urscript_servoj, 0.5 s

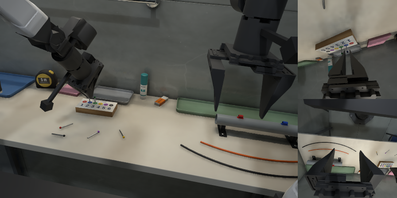R joints 8 0 102 79 89 8, 283 -260 199, -1 2 -100, 0 100 2, 75. L joints 25 27 113 -1 101 2, 500 126 50, 67 -11 -73, 29 95 12, 13. Camera -55 -148 382, 86 12 -49, 18 -98 7
servoj([0.1358, 0.0024, 1.7725, 1.3766, 1.5501, 0.1318]) # right
rq_move(0) # right
servoj([0.4407, 0.4652, 1.9647, -0.0159, 1.7586, 0.0290]) # left
rq_move(211) # left

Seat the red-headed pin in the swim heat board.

servoj([0.4281, 0.4282, 1.9556, 0.0772, 1.6925, -0.0209]) # left
rq_move(202) # left
